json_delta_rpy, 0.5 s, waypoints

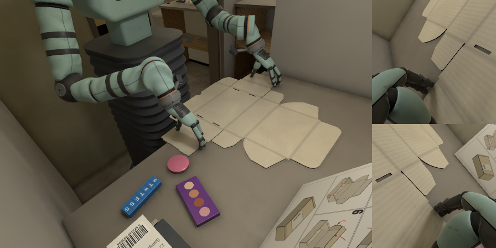R 419 -211 856, -8 1 -100, 99 -11 -8, 81, tips 13 -11 103, 18 90 104, 4 91 105. L 466 188 855, -8 13 -99, -99 10 9, 81, tips 13 11 103, 18 -89 104, 0 -92 105. Base. Camera 745 -544 1286, -55 55 -63, 77 63 -12

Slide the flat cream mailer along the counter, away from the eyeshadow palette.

{"right": {"position": {"x": -0.7, "y": -0.6, "z": 11.6}, "rotation": {"roll": 0.1, "pitch": 1.2, "yaw": -0.2}, "thumb": {"thumb_x": -0.2, "thumb_y": 0.3, "thumb_z": 0.1}, "index": {"index_x": 0.0, "index_y": -0.7, "index_z": 0.3}, "middle": {"middle_x": -2.1, "middle_y": -9.5, "middle_z": 2.0}}, "left": {"position": {"x": 0.0, "y": -1.7, "z": 11.9}, "rotation": {"roll": -0.1, "pitch": 0.9, "yaw": -0.1}, "thumb": {"thumb_x": -0.1, "thumb_y": -0.3, "thumb_z": 0.1}, "index": {"index_x": 0.1, "index_y": 0.5, "index_z": 0.2}, "middle": {"middle_x": 6.0, "middle_y": 7.9, "middle_z": 0.8}}, "base": {"forward": 0.0, "left": -0.1, "turn_left": 0.0}}
